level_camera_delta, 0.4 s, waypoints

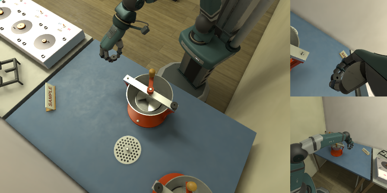R -112 543 435, 0 100 0, -83 0 -56, 19, tips 15 29 124, 21 62 125, 4 63 125. Camera 741, 3 90 43, 100 -3 0

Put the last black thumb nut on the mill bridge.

R549467427500483500485t501515496i499491497m500494498
